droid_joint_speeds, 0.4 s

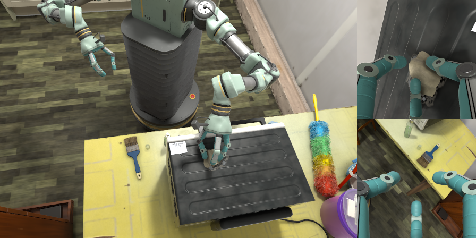R joints 66 44 -54 131 -125 79 -95, 440 -40 264, 29 71 -64, 91 -42 -5, 55, tips 0 -36 147, 31 18 147, -31 18 147. L joints 70 70 -45 103 -159 100 -104, 581 521 334, 70 29 -66, 4 -93 -36, 36, tips 0 25 147, 22 -13 147, -23 -15 147. Torso joints 251. Camera 868 501 1068, -43 -18 -89, -49 87 6

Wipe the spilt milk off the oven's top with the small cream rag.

[0.00, 0.00, 0.00, 0.00, 0.00, 0.00, 0.00, 0.61, 0.000, 0.000, 0.000, 0.000, 0.000, 0.000, 0.000, 0.000, 0.000, -0.06, 0.11, 0.06, -0.06, 0.14, -0.13, -0.06, 0.74, 0.000, 0.000, 0.000, 0.000, 0.000, 0.000, 0.003, 0.003, 0.000, 0.000]
